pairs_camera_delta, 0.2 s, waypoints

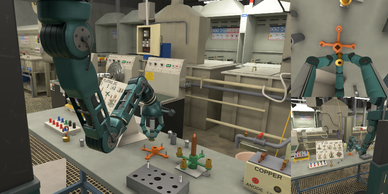R 27 169 1020, -2 97 23, -87 10 -48, 13, tips 0 -15 151, 13 8 151, -13 7 151. Base. Camera 491, 1 -97 -24

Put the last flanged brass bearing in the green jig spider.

position x=+42 y=+15 z=+0 rotation rx=+0.1 ry=-2.3 rz=-1.1 grip=-13 thumb thumb_x=+0 thumb_y=+12 thumb_z=-6 index index_x=-17 index_y=-9 index_z=-10 middle middle_x=+16 middle_y=-9 middle_z=-10 | base forward=+0 left=+0 turn_left=+0.0
